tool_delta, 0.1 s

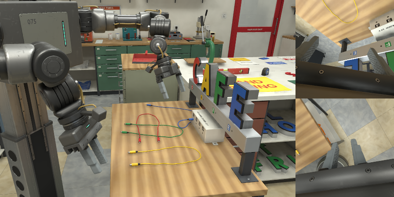R -123 385 496, 40 91 -9, -22 0 -98, 28. L 117 362 951, 33 89 -31, 68 0 73, 110. Base. Camera 637, 0 38 93, 100 0 0

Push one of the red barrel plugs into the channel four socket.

R501499500500500500500 L500501500500500500500 B500500472
